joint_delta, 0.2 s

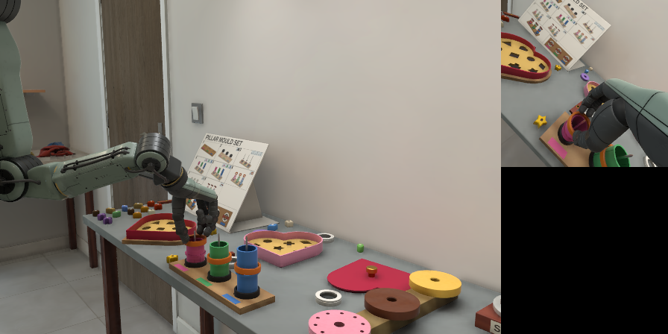R joints 62 0 107 35 -86 -55, 392 -310 897, 7 3 -100, 100 -4 6, 41, tips 20 26 148, 31 85 149, 8 88 150, -13 48 78. Torso joints 745. Base. Camera -400 -1114 1262, 77 61 -17, 62 -79 -1

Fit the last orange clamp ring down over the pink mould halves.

R501496474501521484481t501515497i499493498m500490497r500500496 T499 B500500500
